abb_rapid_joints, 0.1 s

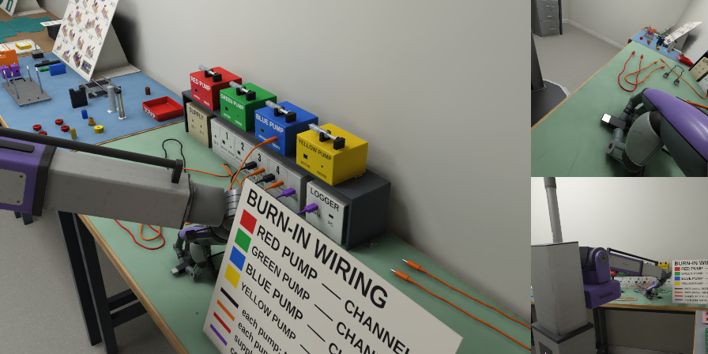R joints 1 71 208 28 -100 -111, 594 64 795, -26 -11 -96, -39 92 0, 0, tips 18 35 103, 20 60 103, 7 33 78, -8 29 71, -17 30 61. Torso joints 704. Base. Camera 596 -806 1530, 16 84 -51, 98 -20 -1
MoveAbsJ [1.0,71.4,208.1,27.7,-100.3,-110.8], vmax, fine, tool0;
g_MoveTo 0.0;
Set_thumb [18.4,34.7,103.2];
Set_index [19.8,60.2,103.5];
Set_middle [6.7,32.9,77.7];
Set_ring [-8.0,29.4,70.6];
Set_little [-16.5,30.4,61.3];
Set_torso [703.7];
Set_base [0.0,0.0,0.0];

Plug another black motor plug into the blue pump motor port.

MoveAbsJ [1.0,71.1,208.8,27.9,-100.2,-110.9], vmax, fine, tool0;
g_MoveTo 0.5;
Set_thumb [18.4,44.8,98.5];
Set_index [21.1,49.1,97.1];
Set_middle [6.7,31.9,73.7];
Set_ring [-8.0,28.4,66.6];
Set_little [-16.3,30.0,58.5];
